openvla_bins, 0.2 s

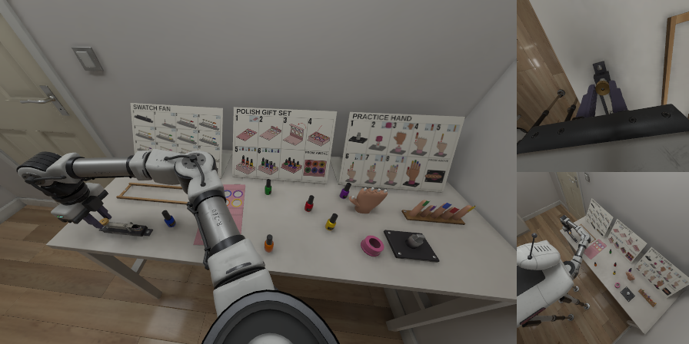R -508 159 562, 0 74 67, 13 -66 74, 24. Base. Camera 545, 0 -74 -67

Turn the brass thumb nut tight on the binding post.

128 128 128 129 128 128 90 128 128 128
